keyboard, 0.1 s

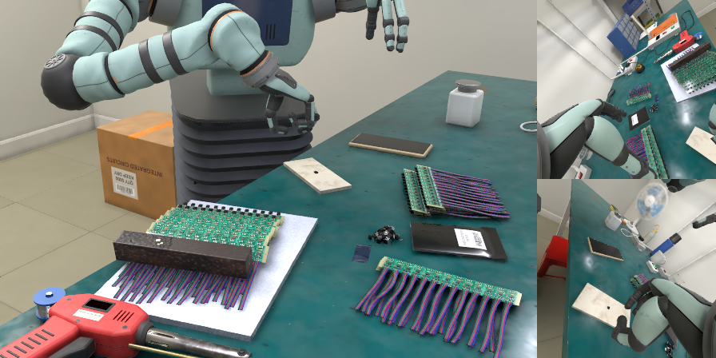R 43 314 925, 4 100 1, 99 -4 13, 7, tips 15 26 90, 15 54 92, 5 37 62. L 175 150 910, 0 100 0, -20 0 98, 81, tips 13 10 103, 18 -89 104, 3 -90 105. Camera 392, 0 39 92, 100 -1 0

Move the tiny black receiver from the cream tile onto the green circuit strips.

R> d10 f9 w2 q4
